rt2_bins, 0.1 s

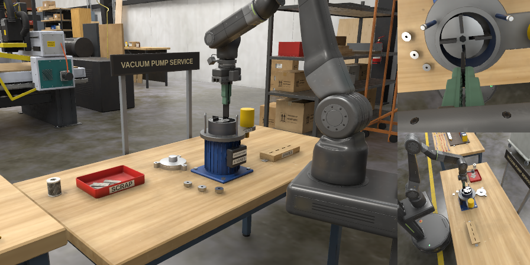R 500 -163 291, 0 0 -100, -26 -96 0, 4. Base. Camera -97 1036 514, 50 -83 -25, -86 -51 0

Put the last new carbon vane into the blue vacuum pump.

0 128 128 127 128 128 128 255 128 128 128
